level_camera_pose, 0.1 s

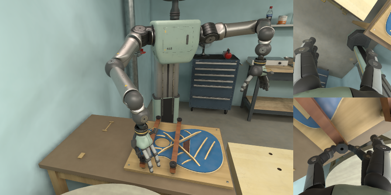R -35 591 624, 0 100 0, 70 0 -71, 25, tips 0 -23 144, 23 78 145, 0 20 146, -23 77 145. L 644 394 982, 0 100 1, -98 1 -17, 126, tips 0 76 145, 23 -74 147, 0 -74 147, -23 -74 147. Base. Camera 670, -1 41 91, 100 3 0
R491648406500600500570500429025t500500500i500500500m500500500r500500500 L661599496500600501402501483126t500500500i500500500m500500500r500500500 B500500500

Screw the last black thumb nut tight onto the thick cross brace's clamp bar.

R491648406500600500529500404011t500514495m500478492
